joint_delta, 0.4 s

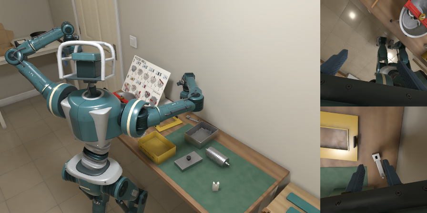R joints 91 44 -94 71 -88 87 -48, 564 -314 101, 0 0 -100, 96 -27 0, 41. L joints 1 126 44 110 142 -110 44, 269 289 418, 0 1 -100, 0 -100 -1, 110. Torso joints 405. Base. Camera -800 -674 1020, 77 31 -55, 37 -93 0

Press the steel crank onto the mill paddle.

R486499497481493484482500 B500500500
